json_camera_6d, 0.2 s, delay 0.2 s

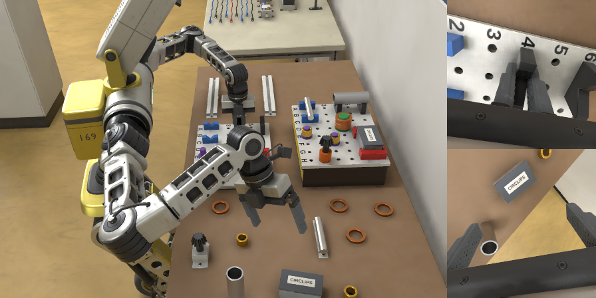R 118 161 1010, 36 83 43, 76 1 -66, 110. L 56 -77 1637, 6 79 61, 100 -3 -6, 15. Base. Camera 976, -6 -79 -61
{"right": {"position": [0.118, 0.161, 1.010], "rotation": [0.550, -0.557, 0.623, 0.755, 0.013, -0.655], "gripper": 0.110}, "left": {"position": [0.056, -0.077, 1.637], "rotation": [0.023, -0.614, 0.789, 0.998, -0.035, -0.057], "gripper": 0.015}, "base": [0.000, 0.000, 0.000]}

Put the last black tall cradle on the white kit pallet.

{"right": {"position": [0.118, 0.161, 1.010], "rotation": [0.550, -0.556, 0.623, 0.755, 0.013, -0.655], "gripper": 0.110}, "left": {"position": [0.056, -0.077, 1.637], "rotation": [0.023, -0.614, 0.789, 0.998, -0.035, -0.057], "gripper": 0.026}, "base": [0.000, 0.000, 0.000]}
